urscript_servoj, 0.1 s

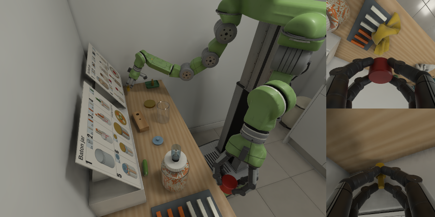R joints 31 20 20 75 148 103 58, 600 -507 95, 41 -24 -88, 51 86 1, 0, tips 18 -6 146, 18 7 146, -18 13 147, -18 -11 147. L joints 28 5 79 54 118 150 28, 541 445 318, 37 20 -91, -48 88 0, 23, tips 19 19 146, 18 -20 146, -18 -21 146, -18 21 146. Torso joints 758. Base. Camera 798 581 796, -30 -69 -66, -91 41 -1
servoj([0.5431, 0.3436, 0.3423, 1.3009, 2.5856, 1.8061, 1.0052]) # right
rq_move(255) # right
set_thumb([0.018, -0.006, 0.146]) # right
set_index([0.018, 0.007, 0.146]) # right
set_middle([-0.018, 0.013, 0.147]) # right
set_ring([-0.018, -0.011, 0.147]) # right
servoj([0.4967, 0.0855, 1.3816, 0.9435, 2.0665, 2.6158, 0.4939]) # left
rq_move(209) # left
set_thumb([0.019, 0.019, 0.146]) # left
set_index([0.018, -0.020, 0.146]) # left
set_middle([-0.018, -0.021, 0.146]) # left
set_ring([-0.018, 0.021, 0.146]) # left
set_torso([0.758])
set_base([0.000, 0.000, 0.0000])

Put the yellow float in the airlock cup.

servoj([0.5435, 0.3427, 0.3454, 1.3026, 2.5818, 1.8138, 1.0008]) # right
rq_move(254) # right
set_thumb([0.018, -0.004, 0.145]) # right
set_index([0.018, 0.003, 0.145]) # right
set_middle([-0.018, 0.006, 0.145]) # right
set_ring([-0.018, -0.004, 0.145]) # right
rq_move(240) # left
set_thumb([0.018, -0.002, 0.137]) # left
set_index([0.020, 0.012, 0.130]) # left
set_middle([-0.016, 0.012, 0.131]) # left
set_ring([-0.016, -0.010, 0.132]) # left
set_base([0.000, 0.000, -0.0003])
